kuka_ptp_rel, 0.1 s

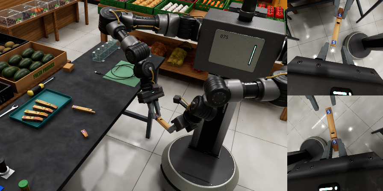R joints 102 60 -115 129 -42 -8 -85, 461 -240 109, 27 46 -85, 86 -51 -1, 18. L joints 91 -7 -94 62 -66 26 -136, 517 -135 125, -26 -44 -86, -87 50 0, 40. Torso joints 698. Camera 1297 1 843, -76 -28 -59, -39 92 7

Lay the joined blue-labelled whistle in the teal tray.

R: PTP_REL {A1 0.01, A2 3.26, A3 0.05, A4 0.29, A5 -0.96, A6 -2.82, A7 4.06}
R: GRIP(0.0)
L: PTP_REL {A1 0.96, A2 0.67, A3 0.25, A4 0.32, A5 -0.59, A6 0.85, A7 -0.09}
